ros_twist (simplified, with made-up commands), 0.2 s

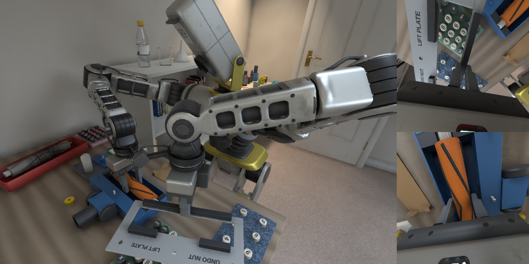R 378 -110 35, 0 1 -100, 100 -2 0, 40. L 404 141 135, 0 0 -100, -89 -46 0, 11. Base. Camera 635 340 483, -71 -53 -47, -61 79 3

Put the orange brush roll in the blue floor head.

right_twist: {linear: {x: 0.001, y: -0.001, z: -0.023}, angular: {x: 0.00, y: 0.00, z: 0.00}}
right_gripper: {position: 0.030}
left_twist: {linear: {x: 0.000, y: 0.000, z: 0.000}, angular: {x: 0.00, y: 0.00, z: 0.00}}
left_gripper: {position: 0.000}
cmd_vel: {linear: {x: 0.000, y: 0.000}, angular: {z: 0.00}}
